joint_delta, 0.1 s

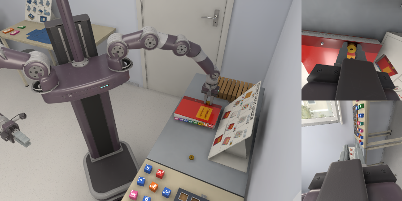R joints 94 59 34 98 -127 -73 75, 220 -340 220, 81 56 -19, -9 -20 -98, 17. L joints 73 80 17 44 0 39 54, 214 675 58, 0 0 -100, 80 60 0, 25. Torso joints 831. Base. Camera 1051 -42 1016, -70 27 -66, 40 92 -5

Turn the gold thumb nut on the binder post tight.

L500501500499500501215492 B500500500
